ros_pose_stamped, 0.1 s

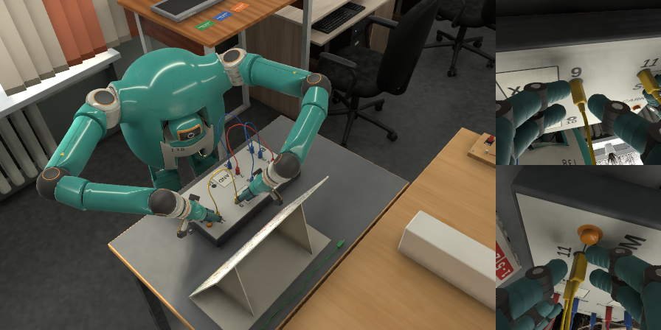R 468 -43 65, -15 59 -79, -82 -52 -23, 16, tips 0 -18 145, 12 14 146, -12 17 146. L 453 70 82, -44 -40 -80, 37 -89 25, 16, tips 0 17 145, 12 -14 146, -12 -18 147. Base. Camera 1269 -250 1109, -65 27 -71, 43 90 -5
right_pose: {position: {x: 0.4678, y: -0.0429, z: 0.0650}, orientation: {x: -0.845, y: 0.427, z: 0.211, w: 0.242}}
right_gripper: {position: 0.0160}
right_thumb: {thumb_x: 0.0000, thumb_y: -0.0178, thumb_z: 0.1451}
right_index: {index_x: 0.0115, index_y: 0.0137, index_z: 0.1459}
right_middle: {middle_x: -0.0115, middle_y: 0.0168, middle_z: 0.1465}
left_pose: {position: {x: 0.4528, y: 0.0700, z: 0.0817}, orientation: {x: 0.937, y: 0.150, z: -0.263, w: 0.174}}
left_gripper: {position: 0.0157}
left_thumb: {thumb_x: 0.0000, thumb_y: 0.0166, thumb_z: 0.1449}
left_index: {index_x: 0.0115, index_y: -0.0144, index_z: 0.1461}
left_middle: {middle_x: -0.0115, middle_y: -0.0179, middle_z: 0.1467}
base: {forward: 0.0000, left: 0.0000, turn_left: 0.000}

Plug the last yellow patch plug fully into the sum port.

right_pose: {position: {x: 0.4688, y: -0.0529, z: 0.0730}, orientation: {x: -0.845, y: 0.427, z: 0.212, w: 0.242}}
right_gripper: {position: 0.0178}
right_thumb: {thumb_x: 0.0000, thumb_y: -0.0181, thumb_z: 0.1450}
right_index: {index_x: 0.0115, index_y: 0.0167, index_z: 0.1469}
left_pose: {position: {x: 0.4609, y: 0.0768, z: 0.1283}, orientation: {x: 0.953, y: 0.116, z: -0.241, w: 0.142}}
left_gripper: {position: 0.0164}
left_thumb: {thumb_x: 0.0000, thumb_y: 0.0175, thumb_z: 0.1459}
left_index: {index_x: 0.0115, index_y: -0.0154, index_z: 0.1464}
left_middle: {middle_x: -0.0115, middle_y: -0.0170, middle_z: 0.1468}
base: {forward: -0.0001, left: 0.0000, turn_left: 0.000}
